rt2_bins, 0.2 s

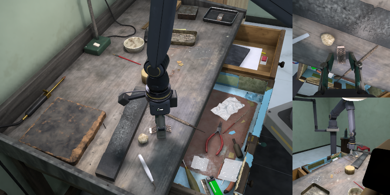R 424 190 738, 0 0 -100, 96 -29 0, 44. Camera -77 365 1373, 69 -20 -69, -34 -94 -8

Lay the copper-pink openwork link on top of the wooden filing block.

0 127 128 127 128 128 128 216
